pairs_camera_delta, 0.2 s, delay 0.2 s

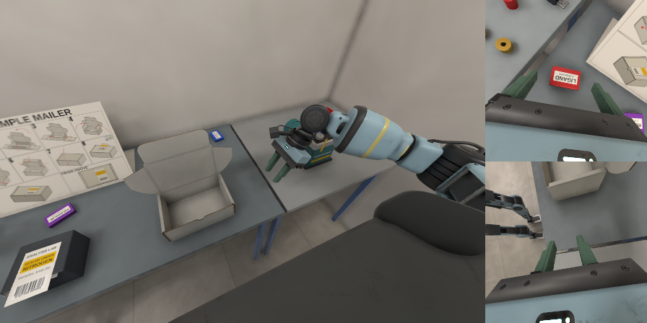R 99 39 548, -43 74 51, -42 -67 62, 40. L -799 215 460, -45 22 87, 68 -54 49, 105. Base. Camera 1334, 0 -69 -73

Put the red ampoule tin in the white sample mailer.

R: position x=+0 y=+0 z=+0 | L: position x=-1 y=+2 z=+8 rotation rx=+0.0 ry=+0.0 rz=+0.0
